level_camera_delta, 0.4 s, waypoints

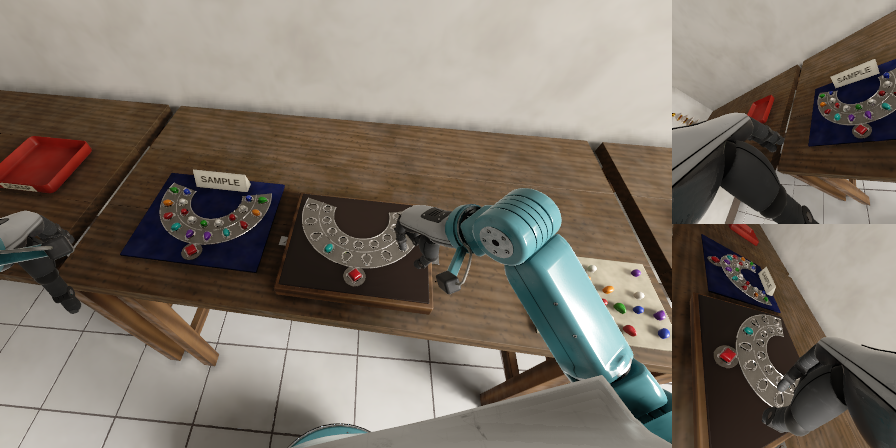R 132 486 302, -1 100 2, -53 -2 85, 14, tips 15 26 125, 15 67 126, 7 43 74. L -372 394 218, -1 100 1, 53 2 -85, 96, tips 15 12 123, 21 -106 124, 4 -106 125. Base. Head -12 53. Camera 594, 0 80 60, 100 0 0

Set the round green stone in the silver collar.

R646491479500525500501t500501500i500500500m500500500 L500500500 B500500500
